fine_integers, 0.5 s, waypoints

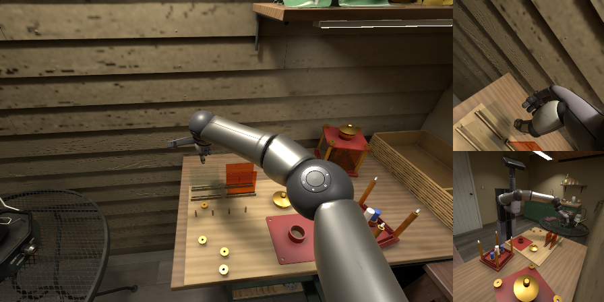R 661 63 166, 0 0 -100, 100 8 0, 23, tips 13 22 105, 18 57 106, 3 59 105, -10 59 102. Base. Camera 138 -3 594, 79 -2 -61, -2 -100 0
66069,6256,16578,-21332,-23019,23,2338,1257,2179,10454,1753,5699,10552,322,5854,10515,-1024,5908,10233,0,0,0

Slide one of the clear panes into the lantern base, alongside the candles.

66070,6270,15353,-21366,-23087,-62,1643,1262,2536,10403,1753,5257,10507,322,5498,10507,-1024,5539,10232,-7,-17,-1
